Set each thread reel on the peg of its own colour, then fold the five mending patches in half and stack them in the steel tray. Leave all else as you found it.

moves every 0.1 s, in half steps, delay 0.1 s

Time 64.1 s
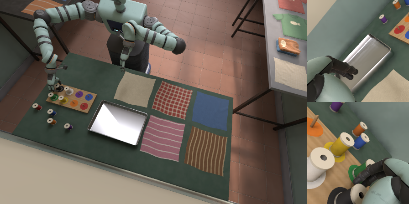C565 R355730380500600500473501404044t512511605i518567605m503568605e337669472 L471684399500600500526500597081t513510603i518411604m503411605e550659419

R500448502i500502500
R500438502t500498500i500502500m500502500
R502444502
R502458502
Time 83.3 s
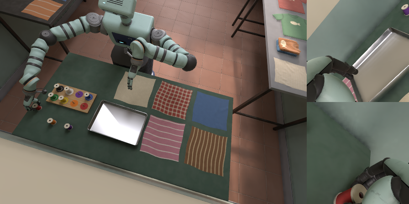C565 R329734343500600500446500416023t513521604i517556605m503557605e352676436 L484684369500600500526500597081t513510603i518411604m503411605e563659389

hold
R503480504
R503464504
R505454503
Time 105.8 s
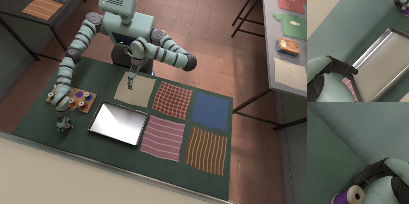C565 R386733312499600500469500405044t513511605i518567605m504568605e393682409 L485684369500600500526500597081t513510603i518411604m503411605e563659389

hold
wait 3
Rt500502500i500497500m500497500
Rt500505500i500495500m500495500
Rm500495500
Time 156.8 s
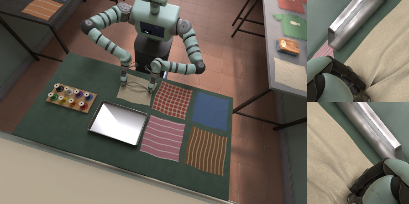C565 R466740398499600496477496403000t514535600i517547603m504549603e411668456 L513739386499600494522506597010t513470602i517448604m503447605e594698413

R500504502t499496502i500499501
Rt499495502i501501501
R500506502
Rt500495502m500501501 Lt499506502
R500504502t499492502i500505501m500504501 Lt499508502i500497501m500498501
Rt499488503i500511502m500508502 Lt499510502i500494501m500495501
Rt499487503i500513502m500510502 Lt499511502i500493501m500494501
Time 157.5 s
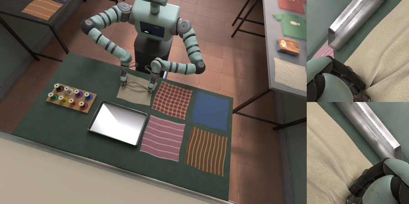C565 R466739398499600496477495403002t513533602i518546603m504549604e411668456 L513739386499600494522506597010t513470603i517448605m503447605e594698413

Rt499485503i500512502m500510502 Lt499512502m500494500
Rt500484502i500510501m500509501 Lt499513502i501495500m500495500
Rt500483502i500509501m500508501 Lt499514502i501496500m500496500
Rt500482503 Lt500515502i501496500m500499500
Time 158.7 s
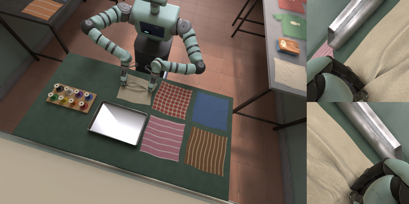C565 R466740398499600496478496403000t513540599i516550603m504549602e411668456 L514739386499600495522505597002t514463600i517450603m504448603e595698413

R498504500t501502500i500495499m500501501 Lt499497500i500504500
R500506500t500499502i500497500m500501502 L500504500t499500501i500502500m500500501
Rt500496502i500499500m500502501 Lt499501501i500501500
R500506500t500495502m500501501 L500506500t499502501
Ri500500501
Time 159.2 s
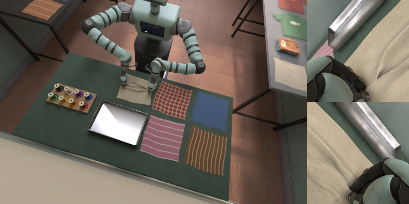C565 R466739398499600495477495403000t513537602i517549604m504550604e411668456 L514739387499600494522506597003t514465602i517450604m504448604e595699413

Rt500495502i500502501m500502501 Lt499505502i501499501
R500504502t500491503i500502502m500502502 L500504500t499506502i501497501m500498501
Rt500497501i500502501m500501501 Lt499501500i501500500m500500501
Rt500503500i500499500m500499500 Lt500495499i500504499m500502500
R500504502i500498499 Lt500494498m500503499
Rt501508497i500495498m500497499 Lt501488495i499508497m500505498
Rt502515493i500490496m500495498 L502504502t502478489i499515494m500508497
R500502500t503521489i500485494m500492497 Lt504472483i499520490m500511495
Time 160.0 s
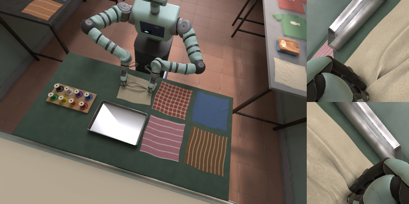C565 R466739398499600496477495403000t513537602i517548604m504549604e411668456 L513739386499600494522506597002t514464602i518451604m504449604e594699413

R500502502t505528482i499480490m500491496 Lt504471481i499522489m500511495
Rt505528482i498480490m501491496 Lt504470481m501511495
R502504502t505528481i497480489m501491496 Li499523488
Ri498479489 Lt505470481m501511495
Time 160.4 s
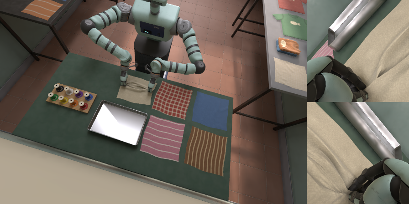C565 R466739398499600495477495403000t513540601i518547604m504545603e411668456 L513739386499600494522506597000t513463602i517451604m504451604e594698413

Rt505528481 Lt505470480i499524488
R500506502 Lm500512494
Ri498478489m501490495
hold
Rm500490495 Lt504469480
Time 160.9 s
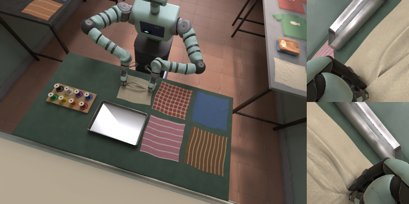C565 R466739398499600495477495403000t513540601i518547604m505546603e411668456 L513739386499600494522506597000t514462602i518451605m503451604e595698413

hold
R502504502t505529480 Li498525487
Rm500490495 Lm501512494
Ri498478488
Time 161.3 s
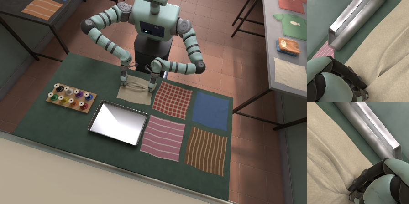C565 R466739398499600495477495403000t513540601i518546604m503545603e411668456 L513739386499600494522506597000t514462602i518451605m503451604e595698413

Rm501490495 Lt504469479
R500506502i498478488
hold
hold
R500500502 L500500502
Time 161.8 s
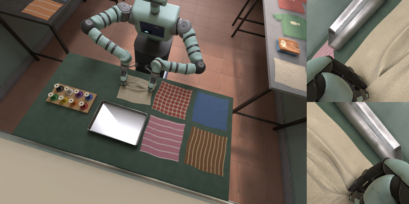C565 R466739398499600495478495403000t512540601i518546604m502545603e411668456 L513739386499600494522506597000t514462602i519451605m504451604e595698413

R502494502 L498494502
R504486501 L498488500502500500500m500512494
R504480501t506530480 L496482503504500499500
R502476502502500500500 L497478505
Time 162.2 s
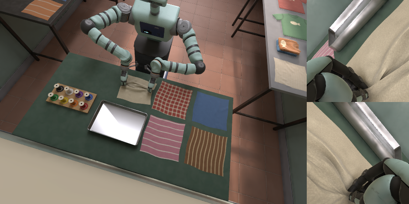C565 R467738397499600496477496403000t512540601i518546604m503545603e411667456 L513738386499600496522505597000t514461602i519452605m505454604e594698413

R502474502 L499474504502502498500
R502472502 L498472502
R502470502 L498470502
R502466502m502489495 L498464500502500500500
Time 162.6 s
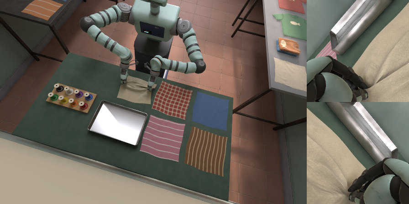C565 R467732397499600497477497403000t512540602i518547604m502545603e411664456 L513732387500600497523503597000t514461602i519452605m505454604e593694412

R502462502502502500500i498477487 L498460500
R500460502 L498460502
R500458502m498488493 L498458500500502500500
R500456502502502500500 L500456500502502500500
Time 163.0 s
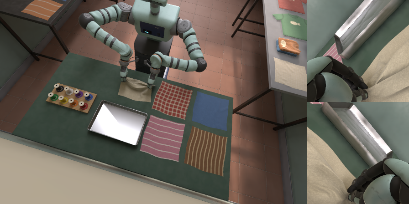C565 R467724398499600498477498403000t513540602i519546604m507547605e411659458 L512724386500600498523502597000t514461602i519452605m505454604e593689411

R500454500 L500454500
R500454500 L498454500
R500456502502502500500 L498456500502502500500
R500458502 L500458500
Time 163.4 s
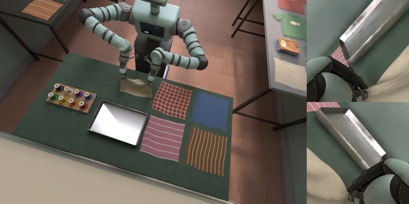C565 R467714397499600499476499403000t513540602i519546604m507547605e411654460 L512714386500600499524501597000t513461602i519452605m505454604e592683410

R500462500 L500460498
R500464500 L500464498
R500468502502502500500 L500468500
R500470502 L500470500502502500500
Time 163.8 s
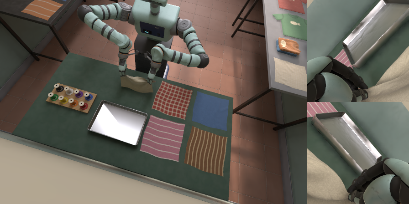C565 R467707397500600500475500403000t513540602i519546604m507547605e412650461 L512707385500600500525500597000t513461602i519452605m505454604e591677410

R500474500 L500474500
R500478500 L500478500
R500480502 L500480500
R500482502 L500482500
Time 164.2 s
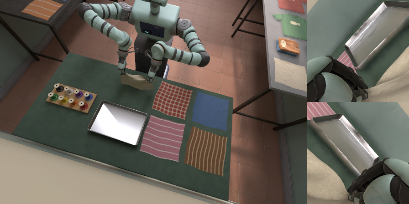C565 R467702397500600500474500403000t513540602i519546604m507547605e412647462 L512702385500600501526499597000t513461602i519452605m505454604e591674410

R500484502 L500484502
L500490502
hold
hold
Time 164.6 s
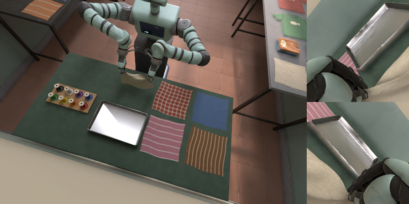C565 R467699397500600500474500403000t513540602i519546604m507547605e412646463 L512699385500600500526500597000t513461602i519452605m505454604e591672410

hold
hold
R500496502
hold
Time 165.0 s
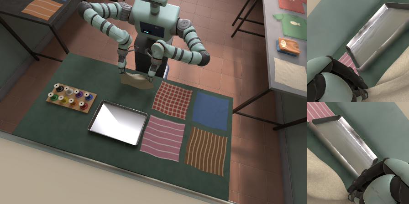C565 R467699397500600500474500403000t513540602i519546604m507547605e412646463 L512699385500600501526499597000t513461602i519452605m505454604e591672410

hold
hold
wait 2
B505499500
B515498500
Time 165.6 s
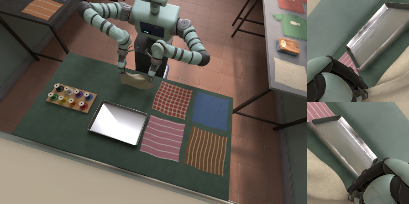C565 R467699397500600500474500403000t513540602i519546604m507547605e412646463 L512699385500600501526499597000t513461602i519452605m505454604e591672410

B528497500
B539495499
B546494499
B548494500
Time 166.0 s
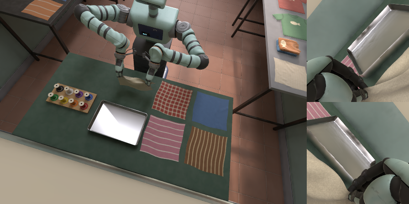C565 R463699387499600500474500403000t513540602i519546604m507547605e408646452 L508699374500600500526500597000t513461602i519452605m505454604e586673399

B546494500
B540495499
B530496499
B517498500
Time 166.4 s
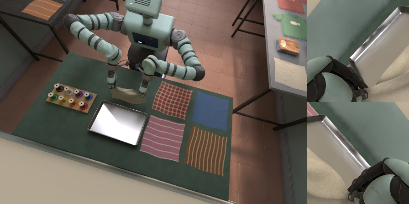C565 R455700367500600501474500403000t513540602i519546604m507547605e400646434 L499700355500600501526499597000t513461602i519452605m505454604e578672381

hold
L503492510
hold
hold
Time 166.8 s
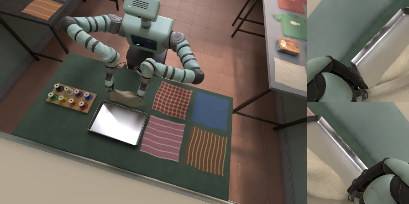C565 R453699364500600500474500403000t513540602i519546604m507547605e398645430 L498699352500600500526500597000t513461602i519452605m505454604e577672377

hold
hold
hold
hold
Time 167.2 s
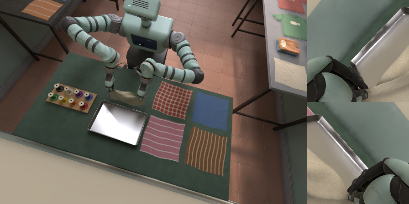C565 R453700364500600501474501403000t513540602i519546604m507547605e399646430 L497700351500600501526499597000t513461602i519452605m505454604e577672377

hold
hold
hold
hold
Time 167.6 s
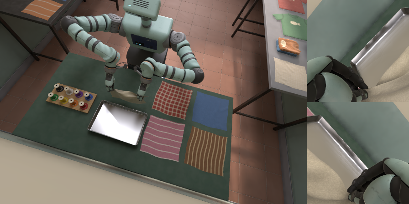C565 R453699364500600500474500403000t513540602i519546604m507547605e399646430 L498699352500600500526500597000t513461602i519452605m505454604e577672377

hold
hold
hold
hold
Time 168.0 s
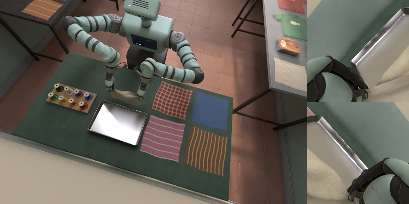C565 R453699364500600500474500403000t513540602i519546604m507547605e399646430 L498699352500600501526499597000t513461602i519452605m505454604e577672377

R495498497 L497496496
R493498493500502500500 L493498493
R491498491 L491498491500502500500
R490498489 L492498489
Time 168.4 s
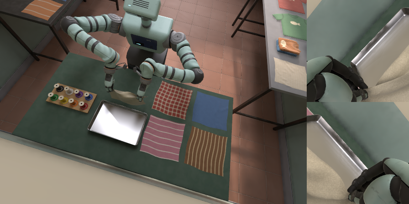C565 R452699363500600500473500404000t513540602i519546604m507547605e398646430 L497699351500600501526499597000t513461602i519452605m505454604e576673376

R490498489498502500500 L492498487498502500500
R490500487 L490498487
R490502485500502500500 L490500485
R490502485 L491502483498502500500
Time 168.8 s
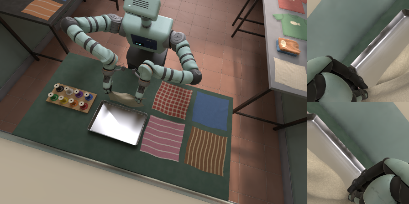C565 R450700360500600500472500404000t513540602i519546604m507547605e398647430 L495700347500600500528500596000t513461602i519452605m505454604e574674376

R489502483 L491502483
R491504481498502498500 L491502481
R491506481 L491506479
R491508479 L492508477
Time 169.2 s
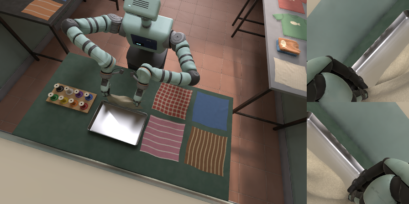C565 R448701356500600500471500404000t513540602i519546604m507547605e399649429 L492701343500600500528500596000t513461602i519452605m505454604e571676375

R492514477 L494512477
R494518475 L494518475
R494522473 L494522473
R492524473 L494524473
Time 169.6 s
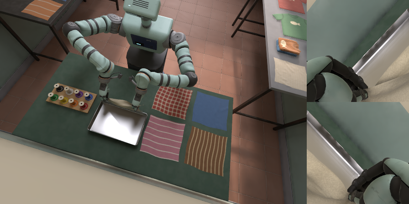C565 R446705350500600500471500404000t513540602i519546604m507547605e400652426 L491705337500600500528500596000t513461602i519452605m505454604e568679375

R490522471 L493524471
R491522469 L493522469
R491520467 L493520467
R491520467 L491520467
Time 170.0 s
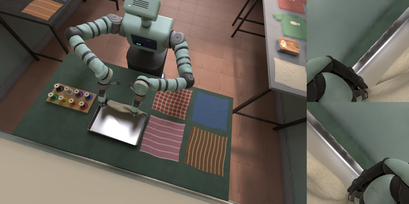C565 R444711343500600500471500404000t513540602i519546604m507547605e402656422 L489710330500600500528500596000t513461602i519452605m505454604e565683374

R489522467 L491520467
R491522469 L491522467
R492522471 L493522469
R492522471 L493522471
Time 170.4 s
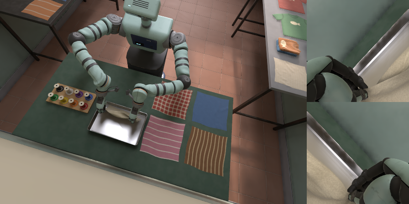C565 R441716335500600500471500404000t513540602i519546604m507547605e405661419 L487716321500600500528500596000t513461602i519452605m505453604e561687374

R492524471 L492524473
R492522473 L494524473
R494522477 L494522477
R495522479 L495520479
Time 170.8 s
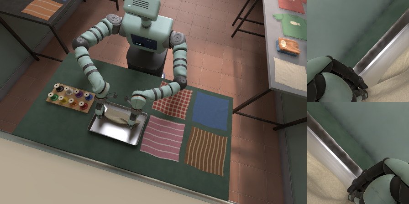C565 R439722328500600500471500404000t513540602i519546604m507547605e409666415 L485722314500600500528500596000t513461602i519452605m505453604e556689374

R493520481 L495520481
R493518483 L497520480
R496516484 L496518484
R496518486 L496516486
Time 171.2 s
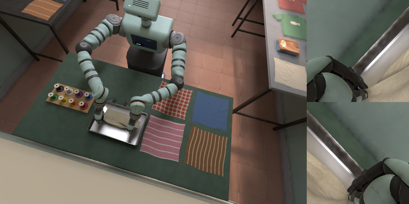C565 R438727323500600500471500404000t513540602i519546604m507547605e412671413 L484727309500600500529500596000t513461602i519452605m505453604e551691375

R496516486 L498514488
R496512488 L498512488
R497510492 L497512490
R497510494 L499510492
